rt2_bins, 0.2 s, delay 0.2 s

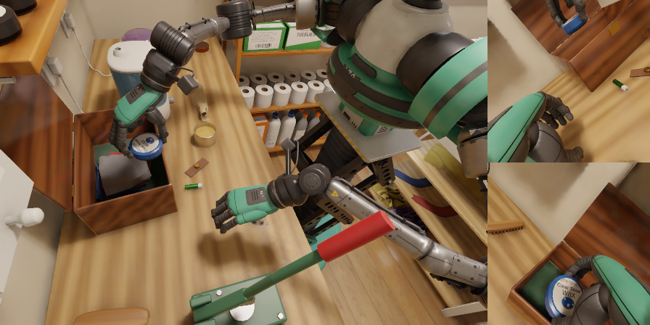R 589 -16 194, -2 7 -100, 97 23 -1, 60, tips 15 8 124, 24 84 125, 6 82 125, -10 43 56, -22 42 51. L 429 154 86, 16 -8 -98, -96 20 -18, 44, tips 15 -17 124, 21 -76 125, 4 -76 125, -13 -77 122, -28 -78 109. Base. Camera 543 395 614, -28 -57 -78, -94 33 10

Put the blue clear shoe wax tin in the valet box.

0 142 133 115 127 128 129 135 128 128 128 128 128 128 128 128 128 128 128 128 128 128 128 128 128 128 128 128 128 138 128 128 128 128 128 128 128 128 128 128 128 128 128 128 128 128 128 128
